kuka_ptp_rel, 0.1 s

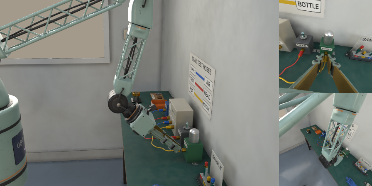R joints -8 62 135 6 -65 3, 780 69 67, 75 1 -66, 1 -100 0, 14. Torso joints 265. Base. Camera 504 -1046 708, 10 94 -32, 100 -10 1

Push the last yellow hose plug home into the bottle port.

PTP_REL {A1 0.15, A2 -0.08, A3 -0.32, A4 -0.18, A5 0.49, A6 -0.07}
GRIP(0.2)
